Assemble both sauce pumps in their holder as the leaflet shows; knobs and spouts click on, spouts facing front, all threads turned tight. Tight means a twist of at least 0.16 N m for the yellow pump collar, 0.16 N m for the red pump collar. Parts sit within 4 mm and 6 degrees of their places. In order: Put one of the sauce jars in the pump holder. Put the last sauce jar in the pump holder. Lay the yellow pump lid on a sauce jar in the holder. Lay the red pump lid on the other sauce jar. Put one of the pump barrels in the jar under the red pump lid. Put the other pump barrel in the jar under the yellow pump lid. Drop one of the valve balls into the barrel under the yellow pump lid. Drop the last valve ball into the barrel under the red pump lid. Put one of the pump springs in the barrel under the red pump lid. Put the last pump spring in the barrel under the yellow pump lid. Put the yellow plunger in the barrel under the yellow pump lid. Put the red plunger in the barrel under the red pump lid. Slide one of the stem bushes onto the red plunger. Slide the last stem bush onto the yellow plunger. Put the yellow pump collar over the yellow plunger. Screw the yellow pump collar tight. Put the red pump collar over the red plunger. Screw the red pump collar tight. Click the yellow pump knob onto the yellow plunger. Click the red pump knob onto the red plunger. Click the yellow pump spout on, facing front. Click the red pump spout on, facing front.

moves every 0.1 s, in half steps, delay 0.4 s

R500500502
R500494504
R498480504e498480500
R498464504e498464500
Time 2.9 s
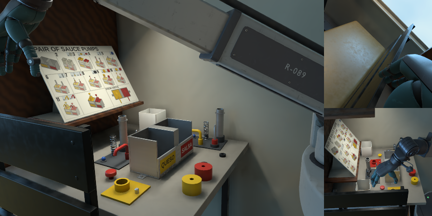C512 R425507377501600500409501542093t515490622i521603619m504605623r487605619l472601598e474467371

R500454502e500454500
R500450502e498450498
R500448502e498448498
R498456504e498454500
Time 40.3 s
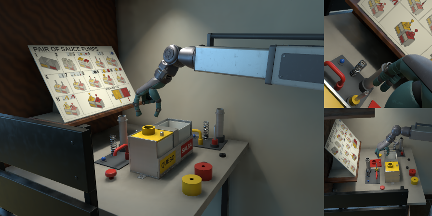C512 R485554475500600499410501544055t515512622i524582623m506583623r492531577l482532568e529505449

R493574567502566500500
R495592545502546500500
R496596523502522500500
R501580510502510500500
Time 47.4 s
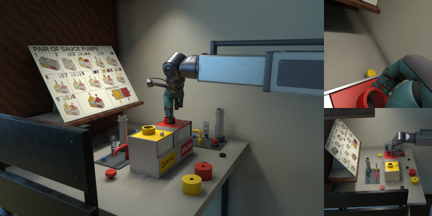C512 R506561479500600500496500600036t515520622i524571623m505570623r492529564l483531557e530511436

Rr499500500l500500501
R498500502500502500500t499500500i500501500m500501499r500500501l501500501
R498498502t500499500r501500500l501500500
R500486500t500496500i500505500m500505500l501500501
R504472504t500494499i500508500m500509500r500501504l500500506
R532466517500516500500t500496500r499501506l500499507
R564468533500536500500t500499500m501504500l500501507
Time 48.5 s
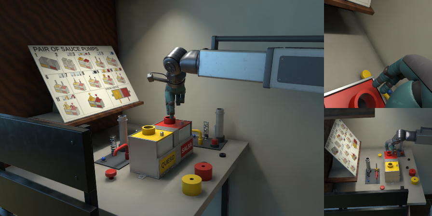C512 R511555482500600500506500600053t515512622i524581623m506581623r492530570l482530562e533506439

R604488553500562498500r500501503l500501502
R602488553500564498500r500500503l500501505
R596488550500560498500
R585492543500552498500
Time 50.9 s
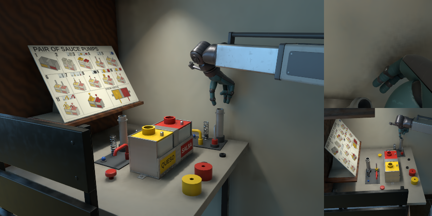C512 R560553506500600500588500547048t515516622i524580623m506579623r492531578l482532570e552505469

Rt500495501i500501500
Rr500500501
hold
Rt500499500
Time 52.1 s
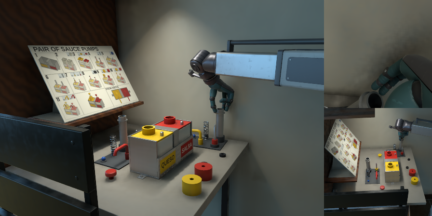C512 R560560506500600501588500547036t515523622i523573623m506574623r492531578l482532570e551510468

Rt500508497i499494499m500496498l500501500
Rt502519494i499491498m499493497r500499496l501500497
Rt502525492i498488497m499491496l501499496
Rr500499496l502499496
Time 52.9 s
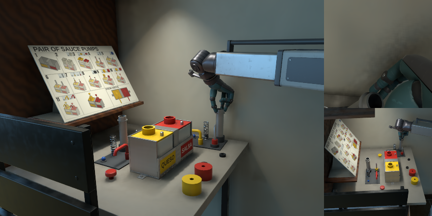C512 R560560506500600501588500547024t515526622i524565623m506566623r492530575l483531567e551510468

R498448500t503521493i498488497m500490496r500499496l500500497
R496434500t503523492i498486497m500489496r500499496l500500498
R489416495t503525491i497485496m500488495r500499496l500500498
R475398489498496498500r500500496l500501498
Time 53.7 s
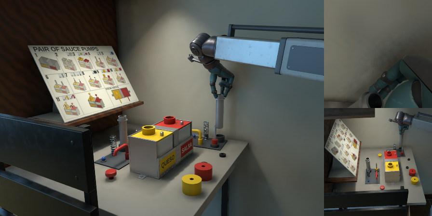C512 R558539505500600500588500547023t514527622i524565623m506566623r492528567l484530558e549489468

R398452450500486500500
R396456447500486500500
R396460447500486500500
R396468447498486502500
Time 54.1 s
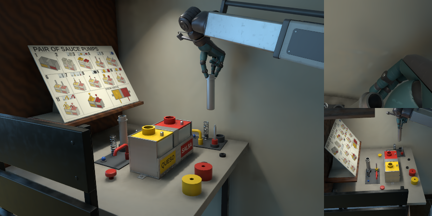C512 R543519498500600500584500554024t515526622i524565623m506566622r492528565l483531557e535474459

R405492454498486502500
R424532464500490500500
R451560477500494500500
R479556490
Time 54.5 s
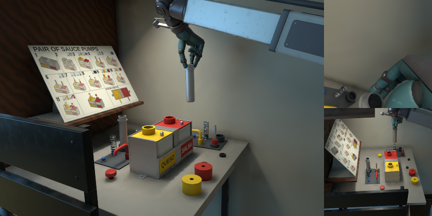C512 R520510486501600500578499563024t515526622i524565623m506566622r492528565l483531557e517466448

R494538499
R500516502
hold
hold
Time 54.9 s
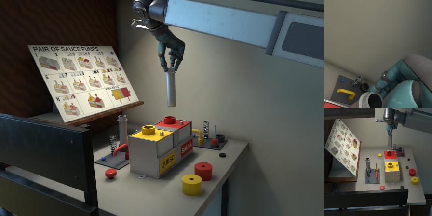C512 R506518479501600500573499568024t515526622i524565623m506566622r492528565l483531557e507474443

hold
hold
hold
R502500502500498500500
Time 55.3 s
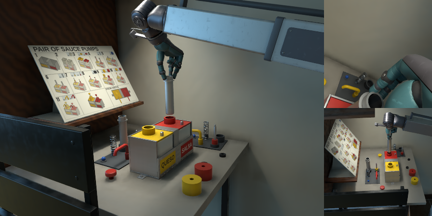C512 R506521479500600500573500568024t515526622i524565623m506566622r492528565l483531557e507476443

hold
hold
R500498500t505526490m500490496r500501498
hold
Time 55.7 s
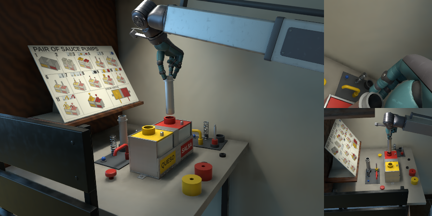C512 R506521479500600500573500568024t515526622i524565623m506566622r492528565l483531557e508476443

hold
R498500502
R498504502
R496508502
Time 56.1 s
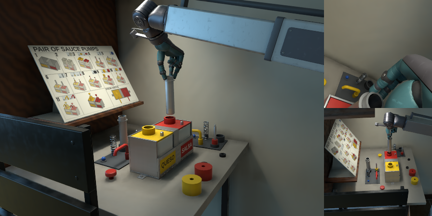C512 R506521479500600500573500569024t515526622i524565623m506566622r492528565l483531557e508476443

R496508502
R496508502
R498510502
R498510502
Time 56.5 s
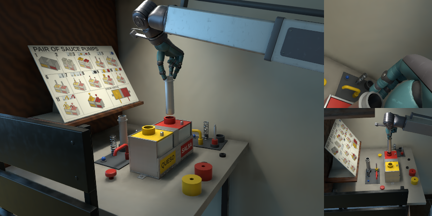C512 R506522479500600500573500569024t516527622i524565623m507566623r493529564l483531557e508477443

R500510502
R500510500
R500508500t502525490
R498504500
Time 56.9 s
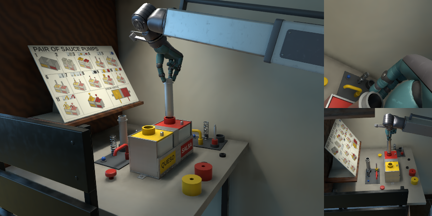C512 R505524480500600500573500568024t516527622i524565623m507566623r493529564l483531557e507479443

hold
R500500500
hold
hold
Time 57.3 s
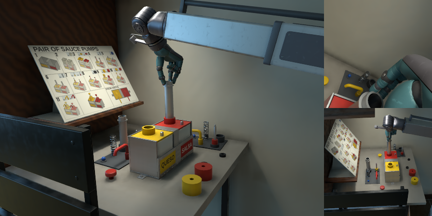C512 R505526480500600500573500568023t516527622i524565623m507566623r493529564l483531557e507481443

R500514502
R500532502
R502550500500500502500
R502564500
R502570500
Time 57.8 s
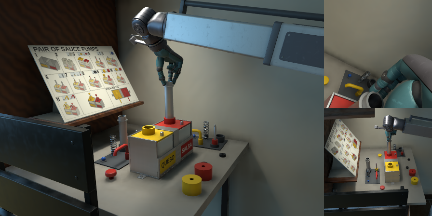C512 R505527480500600500573500569023t515527622i524565623m507566623r493529564l483531557e507482443

R500570500500500502500
R500566500t504525491m499489496
R502562500
R502544500
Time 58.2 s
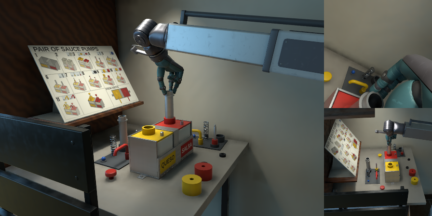C512 R505537480499600500573500568023t515527622i524565623m507566623r493529564l483531557e508490443

R500526500
R500512500
hold
hold
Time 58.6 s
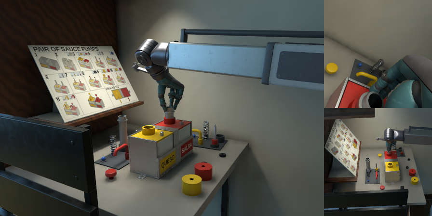C512 R506554479499600500573501568023t515527622i524565623m506566623r493529564l483531557e509505442

Rt503519494i498488497m500492497
Rt501507498i499496499m500497499r500500499
R500498502500498500500t500499500i500501500m500501500r500500499l500500499
Rr499500500l499500500
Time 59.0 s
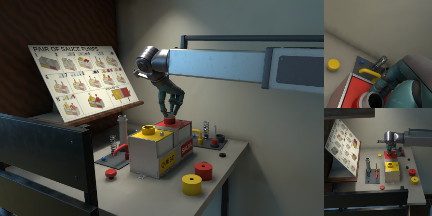C512 R506556479499600501573501568023t515527622i524565623m506566623r493529564l483531557e509506442

R500500500500498500500i500501500m500501500r499500500l500500501
R498496500t500500499i500501500m500501500r500500501l500500501
R498482500t500498500i500503500m500503500r501500500l501500500
R498462500500502500500t500494500i500508500m500507500r500500503l500500502
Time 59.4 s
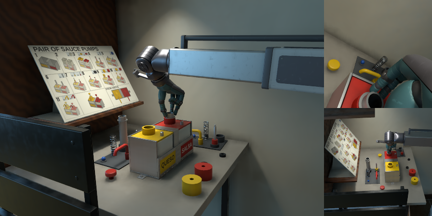C512 R506556479499600501572501569027t515525622i524567623m506567623r493529564l483531556e509506442

R494430503500498500500t500493500i500509500m500509500r499501506l500499506
R483404506500484500500t500495500m501506500l500500510
R459414508500456500500t500498500l500500505
R435442513500432500500r500501503l500501503
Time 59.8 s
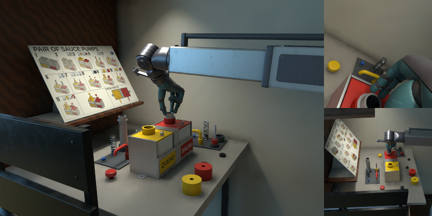C512 R506553479499600501572501569031t515524622i524569623m506570623r493529565l483531557e509505442

R423482516500420498500r500501503l500501502
R420512519502416498500t500501500
R418530519502414500500r500501503l500501502
R417536517500414502500r500501503l500501502
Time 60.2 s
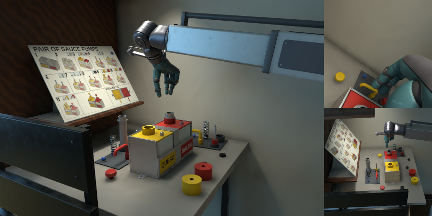C512 R497534481498600500548501588044t515518622i524577623m507577623r492530572l482531564e508488440

R417538517500414502500r500501503l500501505
R419538517500414502500
R421536516500418502500
R429536516502426502500
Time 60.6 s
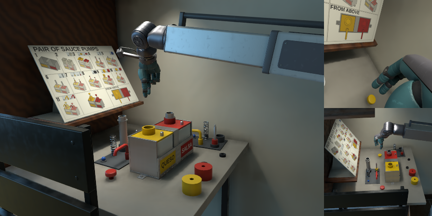C512 R479539485500600499486501599043t515519622i524577623m507577623r492531576l482532566e507491443

R451534511502448502500
R473532507500472502500
R490522503498488502500
hold
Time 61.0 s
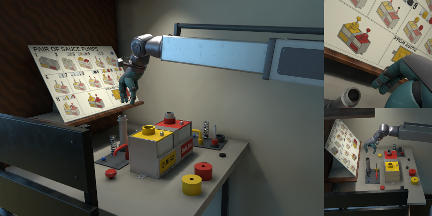C512 R463547488501600500432501573043t515519622i524577623m507577623r492532578l482532570e503498455

R500500500500500502500
hold
R500504500
R500518500
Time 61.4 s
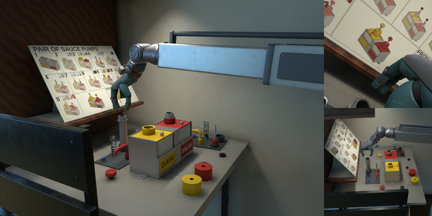C512 R459551489501600500423501564043t515519622i524577623m507577623r492532578l482532570e502502458

R500534500
R500540500
R500538500
R500524500
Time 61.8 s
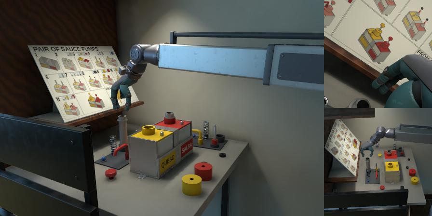C512 R459553489500600500423500564043t515519622i524577623m507577623r492532578l482532570e502503458

hold
hold
hold
Rt500503500i500494500m500496500
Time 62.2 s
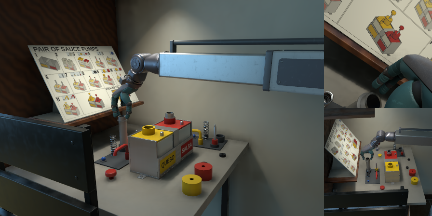C512 R459560489500600500423500564043t515519622i524577623m507577623r492532578l482532570e502509458

Rt500505500i500492500m500495500
Ri500492500m500495500
Rt500504500i500492500m500495500
Rt500504500i500492499m500495500
Rt500504500i500492499m500495500
Rt500499500i500498500m500495500
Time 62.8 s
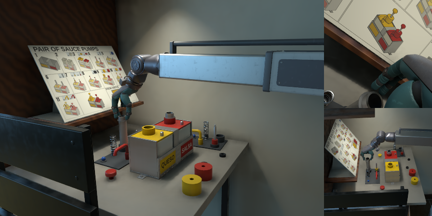C512 R459560489500600500423500564035t515522622i524571623m507573623r492532578l482532570e502510458

Rm500495500
Rm500495500
Rt501508498i499496499m500498499
Rt502518495i498491498m499495497r500499496l501499498
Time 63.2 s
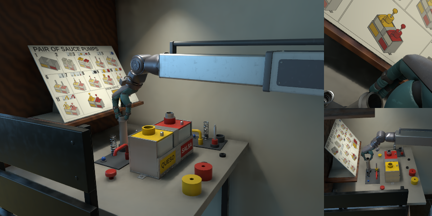C512 R459560489500600500423500564027t515524622i524565623m507568623r492532578l482532570e502510458

Rt502526492i498488497m499491496l501499496
R498492502t502522493r500499496l502499496
R500478502t502517495i498489497m500492497r500499496l502500496
R500464500r500499496l502500496
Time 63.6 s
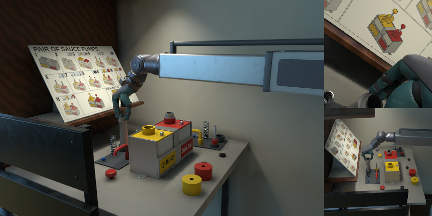C512 R459560489500600500423500564027t515522622i524564623m507564623r492532578l482532570e502510458

R500456500r500499496l501499496
R500438500t502518495r500499496l500499496
R500418500t502521493i498487497m500490496r500499496l500499496
R505400493t503523492i498486496m500489495r500499496
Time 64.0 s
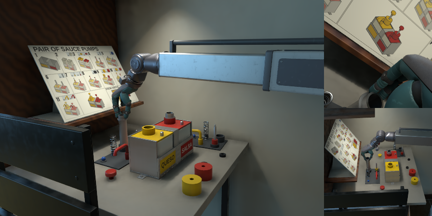C512 R459557489500600500423500564024t514525622i524564623m506564623r492530573l483531565e502506458

R514386480t503524492i498485496r500499496l501500498
R532392456r500500496
R551416430r500500496l500501499
R565446411
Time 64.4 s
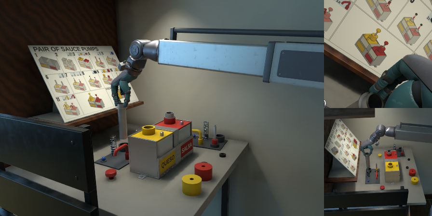C512 R459542489500600500423500564024t514525622i524564623m506564623r492529569l483530560e503492457

R572476400
R574492398
R574500400
R559504415
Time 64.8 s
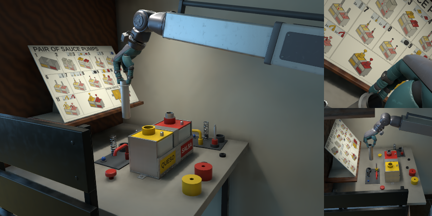C512 R466523480500600500423500564023t514525622i524563623m507564622r492529566l483530557e509478449

R538510446
R517510474
R505506493
R500502500
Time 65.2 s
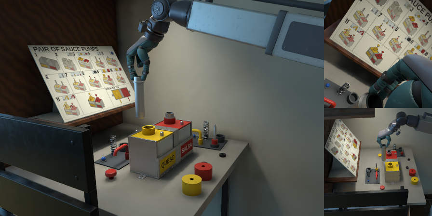C512 R483519455499600501423499564023t514525622i524563623m507564622r492529565l483531557e528476424

hold
hold
R500502502t504525491r499500498l501500500
R500504500
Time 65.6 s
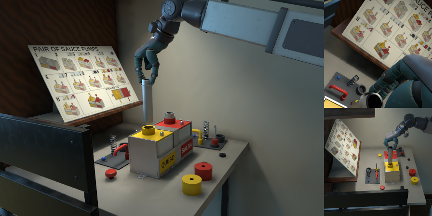C512 R487521450500600500423500564023t514525622i524563623m507564622r492529565l483531557e531477421

R500506500
R500508500
R500510500
R498510500
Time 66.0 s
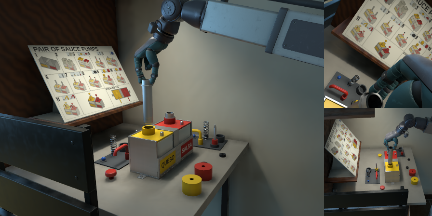C512 R487521450500600500423500564023t514525622i524563623m507564622r492529564l483531557e531478421

R498510500
R500510500
R500510500
R500508502
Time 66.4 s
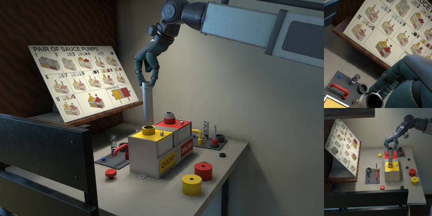C512 R487523449500600500423500564023t514525622i524563623m507564622r492529564l483531556e531480421

R500504502
hold
hold
R498516502t505524491l500500501
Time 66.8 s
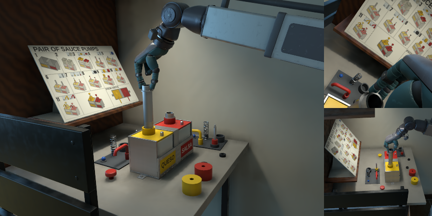C512 R487525449500600500423500564023t514525622i524563623m507564622r492529564l483531556e531481420

R498534502
R498552502498500500500
R498562504
R498570504498500498500
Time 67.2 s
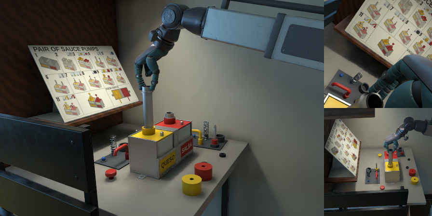C512 R487527449500600500423500564023t514525622i524563623m507564622r492528564l483531556e531483420

R500570502
R498566502
R498562502
R500546502
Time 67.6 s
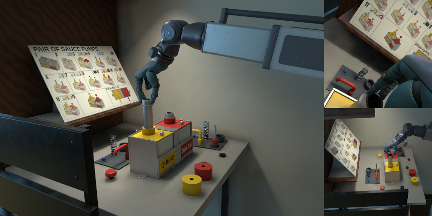C512 R486541449501600499423501564023t515525622i524564623m507564622r492528564l482531556e531494421

R500526502
R500510502
hold
hold
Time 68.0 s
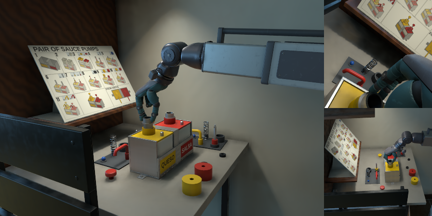C512 R486554450501600498423502564023t515525622i524564623m507564622r492528564l482531556e531505421

R500500500498498500500t502518494i498489497m499492497
Rt501506498i499496499m500497499r500500499
R498498502500498500500t500499500i500501500m500501500r500500501l499500500
Rr499500500l499500500
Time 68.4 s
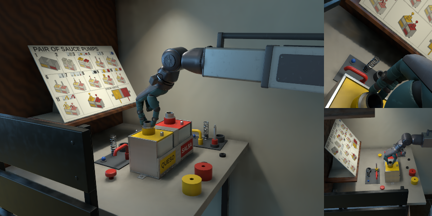C512 R486556450501600498423501564023t515525622i524564623m507564622r492528564l482531556e531506421

R500498500500498500500i500501500m500501500r500500499l501500500
R500496500t501500500i500501500m500501500r500500499l501500500
R500484502500502500500t500498500i500503500m500503500
R498468502500504500500t500494500i500508500m500508500r500500503l500500502
